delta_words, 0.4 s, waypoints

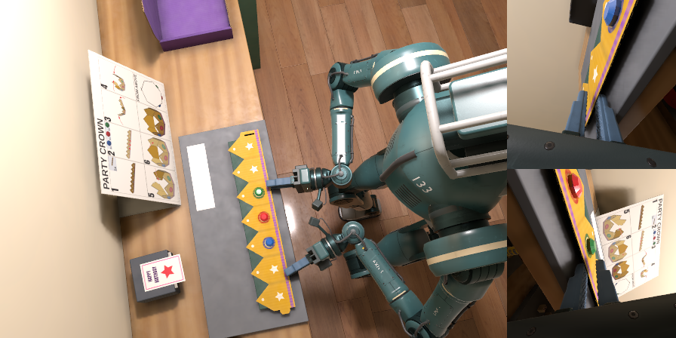R -14 1347 374, -99 16 -5, -16 -99 -3, 14. L 36 1347 119, -86 17 -48, 16 99 5, 13. Base. Camera 1379, -5 95 30, 100 5 0

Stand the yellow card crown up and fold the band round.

R up 4 tipnear 2 tipleft 9 open 1 L up 5 tipnear 2 tipleft 10 open 1 B500500500
